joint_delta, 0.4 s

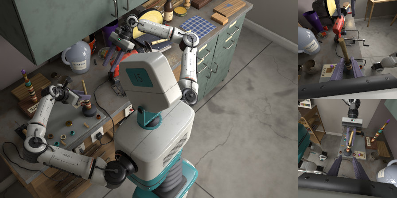R joints 117 58 -99 87 -43 79 126, 488 -194 257, 6 66 -75, 100 -8 0, 44. L joints 107 29 -107 86 -41 50 -51, 512 -36 154, 0 -71 -71, -100 0 0, 28. Torso joints 349. Base. Camera -377 598 1436, 38 -50 -78, -78 -63 2

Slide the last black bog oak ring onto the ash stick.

R500500500500500500500500 L492501498503496491496510 B500500500
